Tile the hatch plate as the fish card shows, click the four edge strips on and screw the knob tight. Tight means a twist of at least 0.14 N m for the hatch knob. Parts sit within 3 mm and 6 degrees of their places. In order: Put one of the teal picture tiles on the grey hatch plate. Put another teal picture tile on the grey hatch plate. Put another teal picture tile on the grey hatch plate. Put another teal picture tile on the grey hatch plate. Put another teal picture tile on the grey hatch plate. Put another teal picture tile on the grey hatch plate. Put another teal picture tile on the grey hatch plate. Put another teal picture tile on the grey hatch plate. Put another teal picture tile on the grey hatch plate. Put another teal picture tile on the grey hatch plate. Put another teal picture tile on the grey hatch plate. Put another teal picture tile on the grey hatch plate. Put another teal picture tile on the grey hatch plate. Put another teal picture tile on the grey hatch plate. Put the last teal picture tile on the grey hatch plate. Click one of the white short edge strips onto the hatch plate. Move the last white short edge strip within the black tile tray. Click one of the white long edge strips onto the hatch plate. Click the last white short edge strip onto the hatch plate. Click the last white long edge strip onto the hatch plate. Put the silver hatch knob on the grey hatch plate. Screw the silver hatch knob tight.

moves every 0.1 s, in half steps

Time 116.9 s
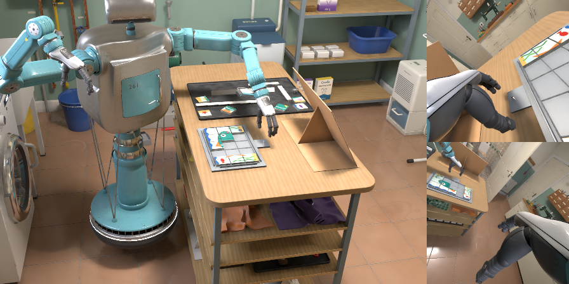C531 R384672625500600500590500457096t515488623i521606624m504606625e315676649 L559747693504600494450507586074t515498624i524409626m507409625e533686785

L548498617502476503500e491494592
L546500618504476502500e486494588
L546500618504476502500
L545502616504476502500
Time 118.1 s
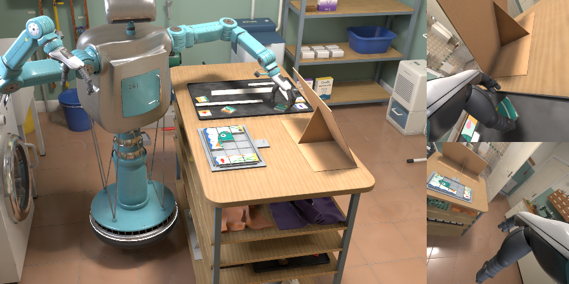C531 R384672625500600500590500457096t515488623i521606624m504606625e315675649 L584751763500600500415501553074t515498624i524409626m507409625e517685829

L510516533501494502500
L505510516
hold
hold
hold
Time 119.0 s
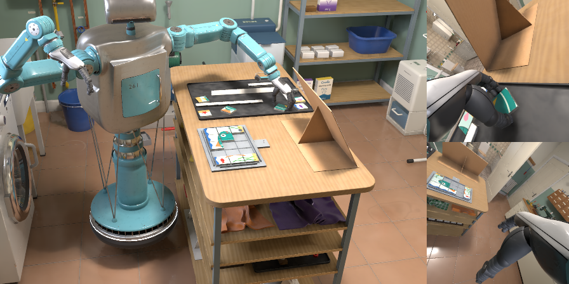C531 R384672625500600500590500457096t515488623i521606624m504606625e315675649 L584757766501600500414501552053t515487625i524419626m507420625e517685829

L500512500t500497500i500505500m500505500
Lt500500499i500500499m500501500
L500506500t501496499i499501499m500503499
L500504500t501491499i499503499m500504499
L500498500t501489500i499504500
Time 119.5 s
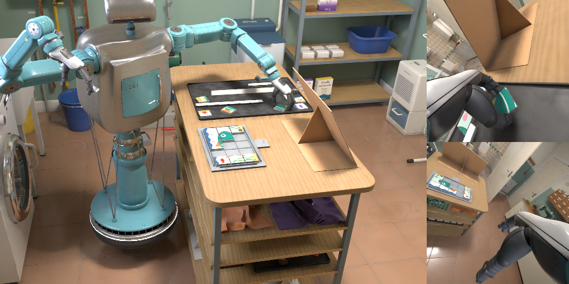C531 R384672625500600500590500457096t515488623i521606624m504606625e315675649 L585758766501600500414501552051t515487624i524421625m507421625e517685829

L500492500t501488499i500505500m500506499
L500484500i500506500
L498476497m500507499
L490472483500496500500t500490499
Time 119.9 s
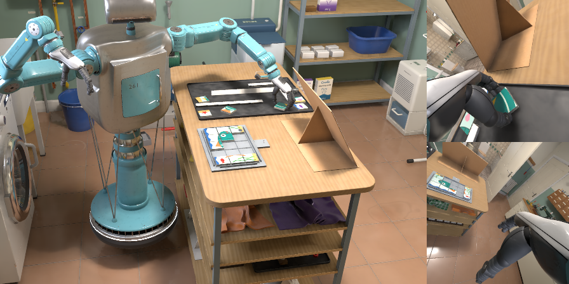C531 R384672625500600500590500457096t515488623i521606624m504606625e315675649 L584755765501600500414501552050t515486624i524421625m507421625e517685830

L478470464501492502500
L463474440502486503500
L449480423502482503500
L442486413502478503500
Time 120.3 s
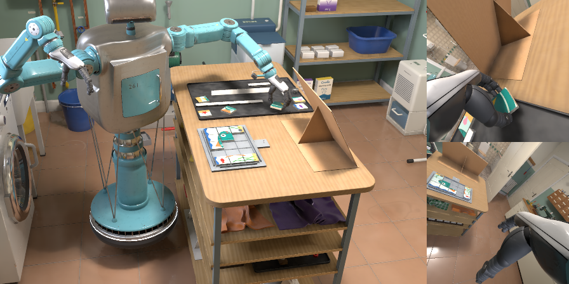C531 R384672625500600500590500457096t515488623i521606624m504606625e315675649 L577750754499600501410499544050t515486624i524421625m507421625e519685826

L440490410501478504500e537496442
L437492410502478506500e538492431
L437490410501478504500e537496422
L434498409502478506500
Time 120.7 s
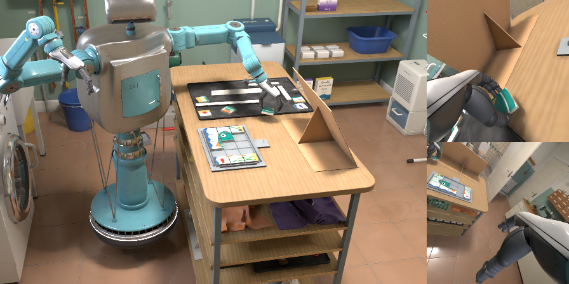C531 R384672625500600500590500457096t515488623i521606624m504606625e315675649 L564748736496600501404496528050t515486624i524421625m507421625e527684813

L433498408502478506500
L433498408501478504500
L433500408501478504500e519500393
L432502406501478504500e511500382
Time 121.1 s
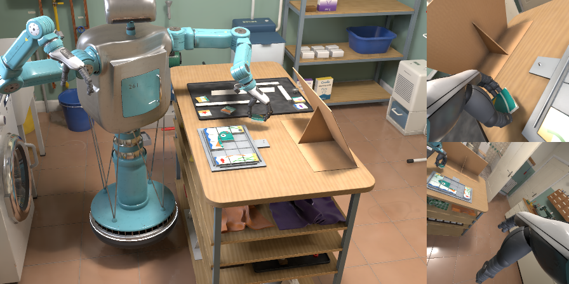C531 R384672625500600500590500457096t515488623i521606624m504606625e315675649 L550748717492600501401492513050t515486624i524421625m507421625e532685792

L432500406501478504500e502502383
L430504407499478506500e491508382
L430506407499478506500e482510383
L429506406499478506500e471512382
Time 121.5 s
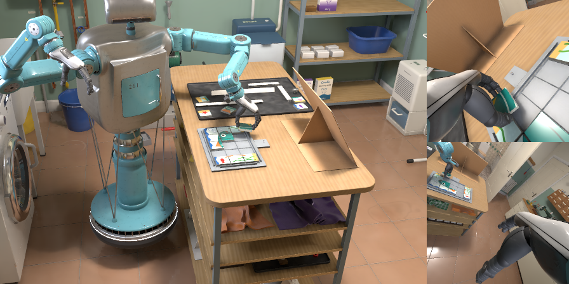C531 R384672625500600500590500457096t515488623i521606624m504606625e315675649 L535748697488599500401488496050t515486624i524421625m507421625e531686767

L430508407501478504500e463514388
L437510420500482503500e461514404
L450514437498486501500e463514425
L469514458498490501500
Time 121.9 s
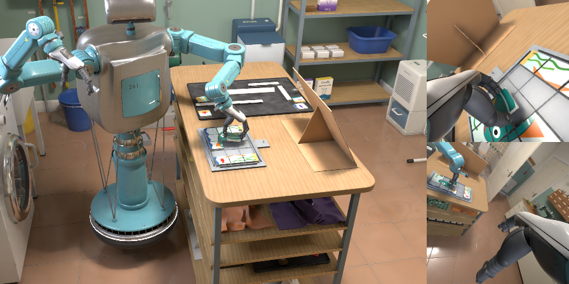C531 R384672625500600500590500457096t515488623i521606624m504606625e315675649 L522750680486599498402486483050t515486624i524421625m507421625e523689747

L481514474498494501500
L490508487
hold
hold
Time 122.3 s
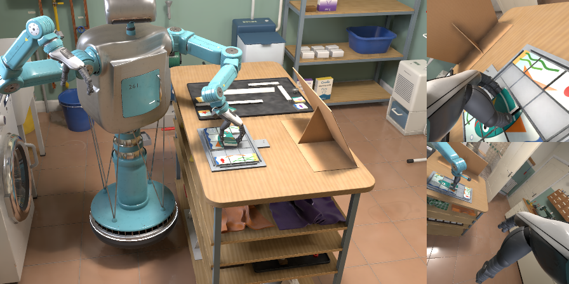C531 R384672625500600500590500457096t515488623i521606624m504606625e315675649 L520752676486599497403485480050t515486624i524421625m507421625e520691743

L501500502
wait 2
L504502502
L505506504
L505508504
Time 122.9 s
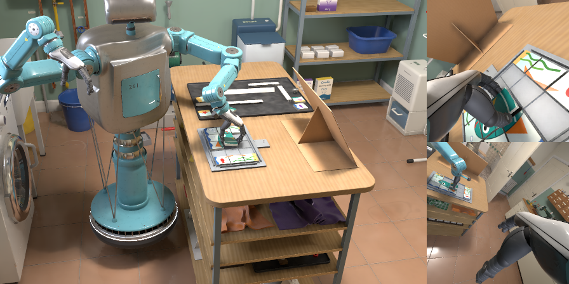C531 R384672625500600500590500457096t515488623i521606624m504606625e315676649 L520753677486599497403485480050t515486624i524421625m507421625e521691743

L501510502
L500510500
L500510500
L500506500
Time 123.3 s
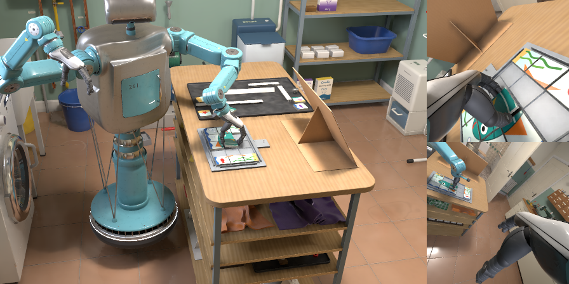C531 R384672625500600500590500457096t515488623i521606624m504606625e315676649 L521755677486599497403485480050t515486624i524421625m507421625e521692744

hold
hold
L500502500t501492499i500504499m499505499
Lt500497500i500501500m500502500
L500502500t500501500i500499500m500499500
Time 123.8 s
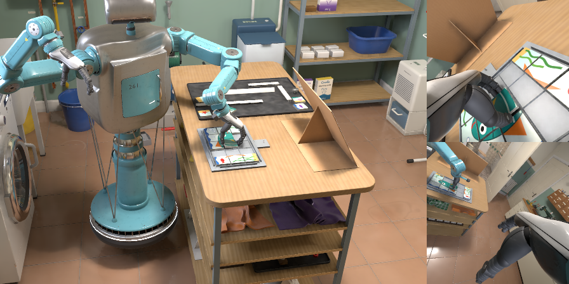C531 R384672625500600500590500457096t515488623i521606624m504606625e315676649 L521755677486599497403485480051t515487624i524421625m506421625e521693743

L500502500t500501500i500498500m500498500
L500498500t500501500i500498500m500498500
L500494500t500502500i500497500m500497500
L500484500t500505500i500494500m500494500
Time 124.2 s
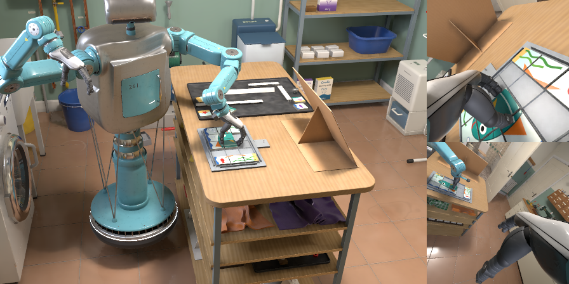C531 R384672625500600500590500457096t515488623i521606624m504606625e315676649 L520755677486599497403485480055t515489624i524419625m507419625e521692743

L504478505t500506500i500493500m500493500
L514476522500498500500
L529478546502498499500m500497500
L548480574500498497500e536480568
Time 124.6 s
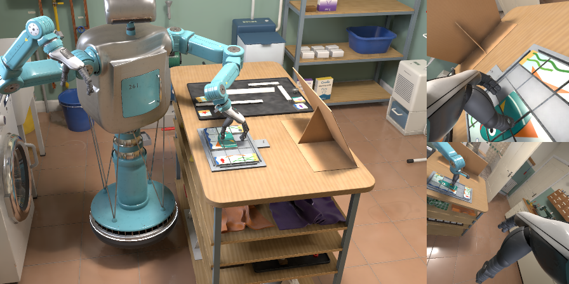C531 R384672625500600500590500457096t515488623i521606624m504606625e315676649 L523751682486599497403486480067t515494624i524412625m507412625e524690748

L559484596502496496500e541480594
L568490607502496496500e538486607
L572492609502496496500e529490611
L576494608502496496500e520490613
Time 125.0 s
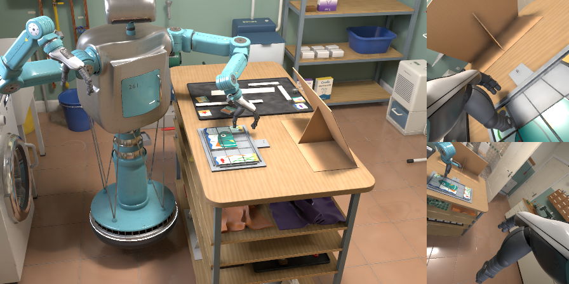C531 R384672625500600500590500457096t515488623i521606624m504606625e315676649 L537748703489599497403489477068t515495624i524412625m507412625e531687769

L579496605502496496500e511490607
L583498603502494496500e503494603
L587498599502494496500e497494595
L588500597502496496500e491496587
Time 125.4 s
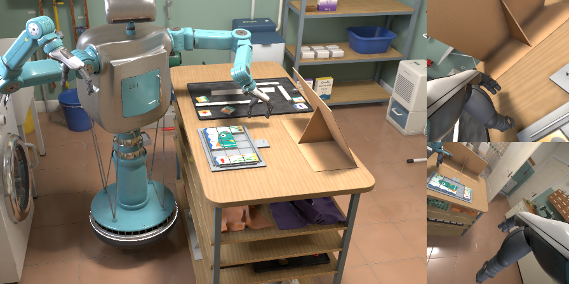C531 R384672625500600500590500457096t515488623i521606624m504606625e315676649 L555747724492600498404492474068t515495624i524412625m507412625e532685791

L591502594502496496500e486500578
L594502592502496496500e485500566
L596502591501496494500e485498556
L599504585501496494500
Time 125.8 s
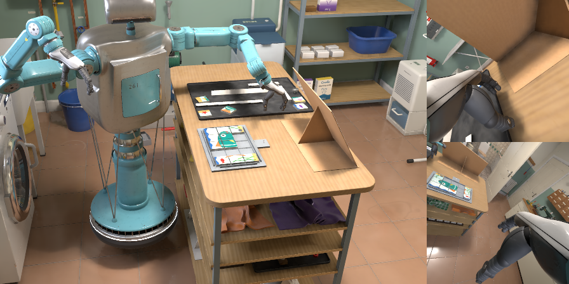C531 R384672625500600500590500457096t515488623i521606624m504606625e315676649 L574748744495600499404495471068t515495624i524412625m507412625e529685806

L601506584501494494500
L604510582501494494500
L602510576501496494500
L591512564502496496500
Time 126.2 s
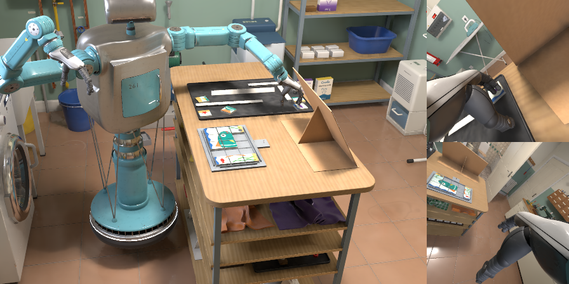C531 R384672625500600500590500457096t515488623i521606624m504606625e315675649 L596749761498600499405498468068t515495624i524412625m507412625e528686810

L574514549502496496500
L550518530
L531516514
L514510505500500497500
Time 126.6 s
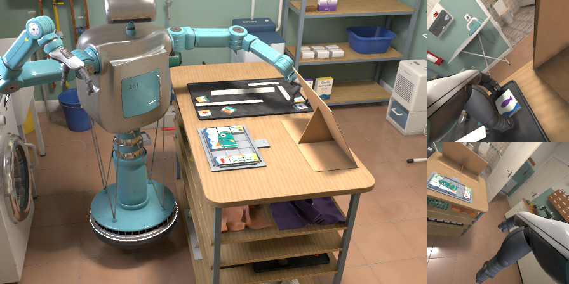C531 R384672625500600500590500457096t515488623i521606624m504606625e315675649 L607753769499600500406499466068t515495624i524412625m507412625e529688806

hold
hold
L500500500
hold
L497508500t500493500i500506500m500506500
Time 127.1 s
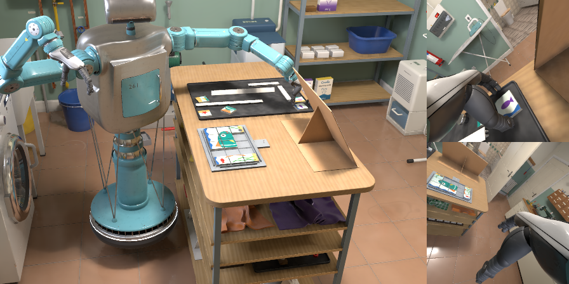C531 R384672625500600500590500457096t515488623i521606624m504606625e315675649 L608753769500600500406500466068t515495624i524412625m507412625e529688806

L494520499499498498500t500488500i500512500m500511500e500498500
L494526499t500498500i500501500m500501500
L498524497t500495500i500502500m500502500
L499518498t500493500i499503500m500503500
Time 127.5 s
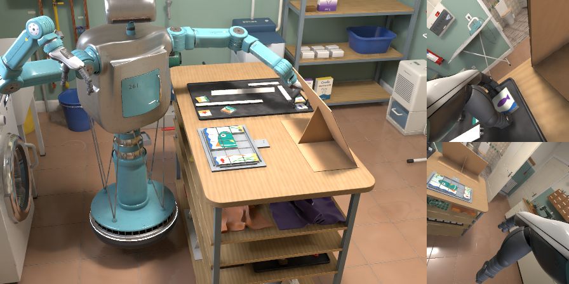C531 R384672625500600500590500457096t515488623i521606624m504606625e315675649 L607757768501600500406501465055t515488624i524418625m507417625e529689805

L500508500t500491499m500505499
Lt501491499m500504499
L501506502t501490499i500505499m500505499
L501502502t501489499
L501498502t501488499
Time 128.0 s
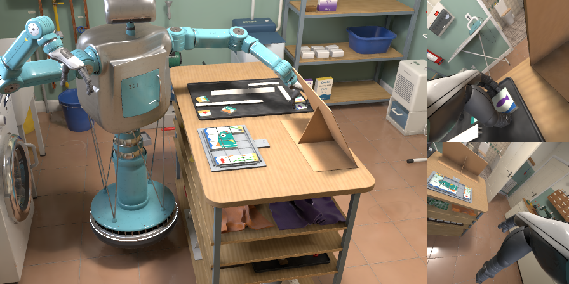C531 R384672625500600500590500457096t515488623i521606624m504606625e315675649 L607758768500600500406500465050t515486624i524421625m507420625e529689805

L501490502i500505500
L501480502
L490472493
L470470477
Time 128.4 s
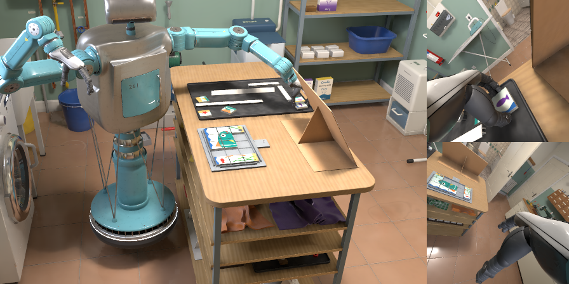C531 R384672625500600500590500457096t515488623i521606624m504606625e315675649 L606754768501600500406501465050t515485624i524421625m507420625e529688806

L446474458501502502500
L424478442500504503500
L410484430500504503500
L405488424500504503500e502492493
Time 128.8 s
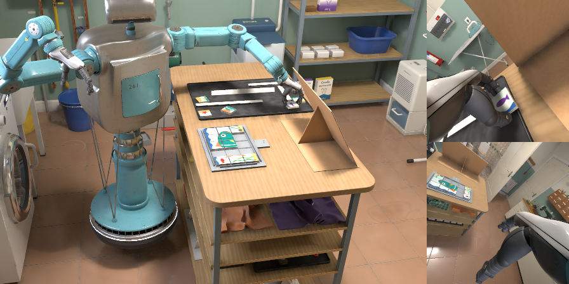C531 R384672625500600500590500457096t515488623i521606624m504606625e315675649 L592750757500600500406500467050t515485624i524421625m507420625e528686809

L404492419499504506500e507492480
L403492415e510496467
L405494414499504506500e514498452
L407496413
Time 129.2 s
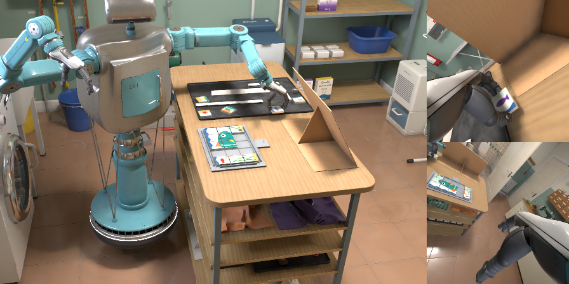C531 R384672625500600500590500457096t515488623i521606624m504606625e315675649 L575748742498600499405498469050t515485624i524421625m507420625e530685803

L408498411500504503500
L410498410500504503500
L413498408499504506500e508502414
L415498407499504506500e503500408
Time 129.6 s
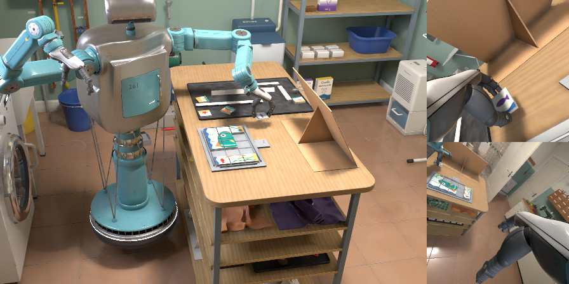C531 R384672625500600500590500457096t515488623i521606624m504606625e315675649 L553747721496600499404496472050t515485624i524421625m507420625e532686787

L416500405500504503500e497502402
L419502403500504503500e491506402
L423502401498504504500e482508396
L423504401498504504500e473508395
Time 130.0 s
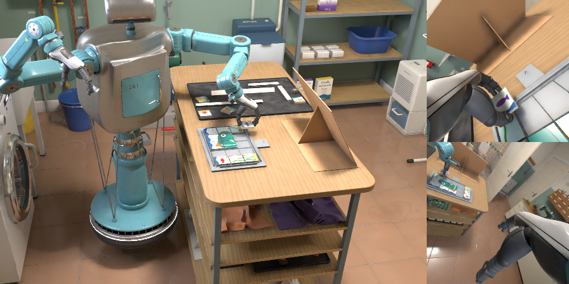C531 R384672625500600500590500457096t515488623i521606624m504606625e315675649 L536748701493600498403493475050t515485624i524421625m507420625e531687766

L424502399498504504500e465508396
L429504399500504503500e456510395
L432506396500504503500e447508400
L432508393500504503500e437508402
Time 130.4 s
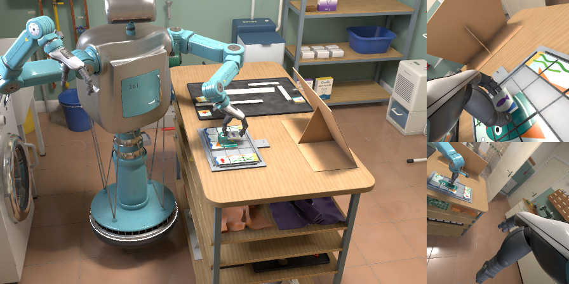C531 R384672625500600500590500457096t515488623i521606624m504606625e315675649 L521749680491600499403491477050t515485624i524421625m507420625e521689744

L437508402497504502500e434508412
L449512418497504502500
L464512439
L477512460
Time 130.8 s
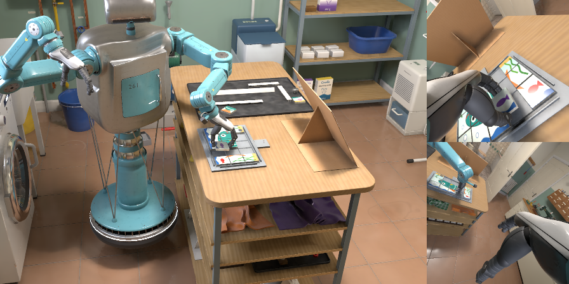C531 R384672625500600500590500457096t515488623i521606624m504606625e315675649 L510751663489599498403489480050t515485624i524421625m507420625e508691728

L488510477
hold
hold
hold
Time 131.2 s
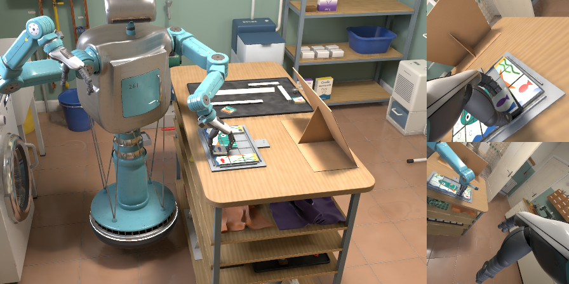C531 R384672625500600500590500457096t515488623i521606624m504606625e315675649 L508752660489599498403489480050t515485624i524421625m507420625e506692726

hold
L501508502
L503516500500498500500
L501518502
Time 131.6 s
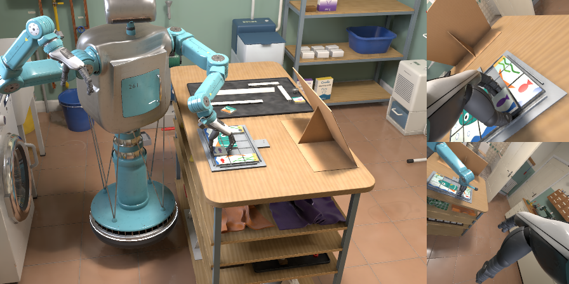C531 R384672625500600500590500457096t515488623i521606624m504606625e315675649 L509754660489599498403489479050t515485624i524421625m507420625e505693726

L500512500
L500506500
hold
hold
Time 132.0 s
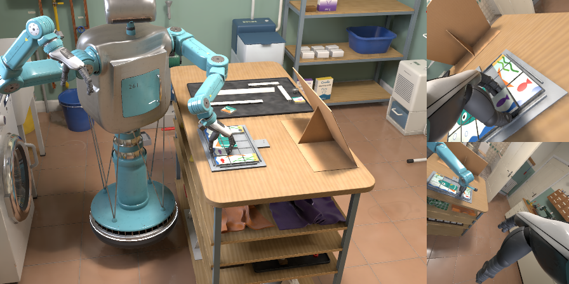C531 R384672625500600500590500457096t515488623i521606624m504606625e315675649 L509756660489599498403489479050t515485624i524421625m507420625e505694726

hold
L500502500t500494500i500503500m500503500
Lt500501500i500501500m500501500
L500502500i500499500m500499500
Lt500501500i500498500m500498500
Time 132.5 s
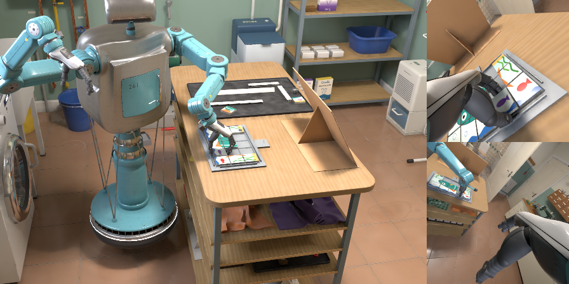C531 R384672625500600500590500457096t515488623i521606624m504606625e315675649 L509756660489599498403489479052t515488624i524420626m507420625e505694726

L500498500t500501500i500497500m500497500
L500494500t500502500i500496500m500496500
L500486500t500505500i500494500m500495500
L504478505i500496500m500497500
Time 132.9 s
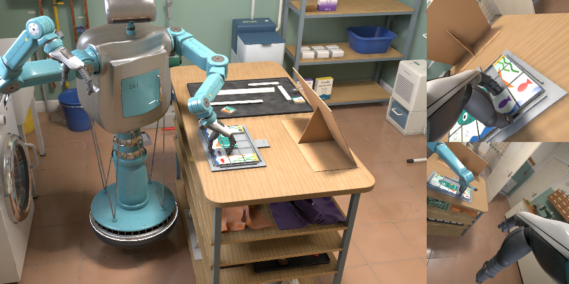C531 R384672625500600500590500457096t515488623i521606624m504606625e315675649 L509755660489599498403489479059t515490625i524416626m507415625e505693726

L517476522
L532478546e546482541
L549482576502500499500e565482566
L562484596e573484587
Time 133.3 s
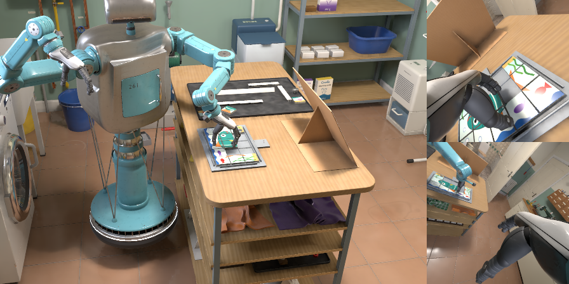C531 R384672625500600500590500457096t515488623i521606624m504606625e315675649 L515750669490599498403490479064t515493625i524414626m507414625e514690734

L571490607502500499500e573488603
L574492612500500497500e563490610
L575494613502500496500e553490613
L577494612e541490614
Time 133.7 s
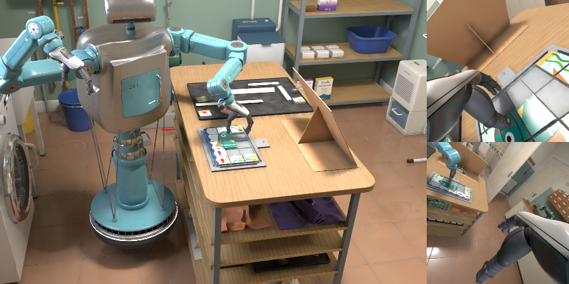C531 R384672625500600500590500457096t515488623i521606624m504606625e315675649 L530748692492600498402492479064t515493625i524414626m507414625e528688757

L577498609502500499500e531490617
L579498608502500499500e519490616
L581498607503500498500e510492613
L582498606e501494612
